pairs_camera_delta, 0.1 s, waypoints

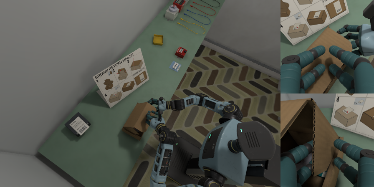R 53 95 1047, -95 11 30, 10 -79 60, 21, tips 18 -19 131, 19 19 131, -19 19 131, -19 -19 131. L 67 133 917, -31 -38 87, 95 -4 32, 5, tips 19 10 131, 19 -11 131, -19 -11 131, -19 11 131. Base. Camera 1094, 8 -45 -89

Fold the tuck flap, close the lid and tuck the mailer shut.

R: position x=+6 y=+4 z=-1 thumb thumb_x=+0 thumb_y=+0 thumb_z=+0 index index_x=+0 index_y=+0 index_z=+0 middle middle_x=+0 middle_y=+0 middle_z=+0 ring ring_x=+0 ring_y=-1 ring_z=+0 | L: position x=+0 y=-1 z=+0 rotation rx=+0.1 ry=+0.0 rz=+0.2 grip=-1 thumb thumb_x=+0 thumb_y=+0 thumb_z=+0 index index_x=+0 index_y=+0 index_z=+0 middle middle_x=+0 middle_y=+0 middle_z=+0 ring ring_x=+0 ring_y=-1 ring_z=+0 | base forward=+0 left=+0 turn_left=+0.0
